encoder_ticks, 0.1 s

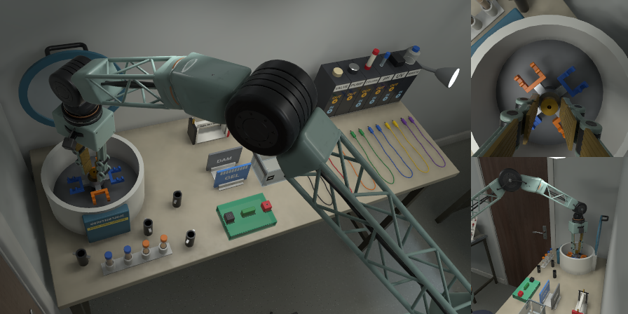R joints -38 54 66 0 60 -95, 802 607 988, -1 0 -100, 74 68 0, 37. Torso joints 156. Base. Camera 95 651 1997, 50 -36 -79, -39 -91 16
1615,2668,2796,2051,2730,971,37,156,0,0,2048

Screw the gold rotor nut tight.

1614,2668,2796,2049,2731,776,17,156,0,0,2048
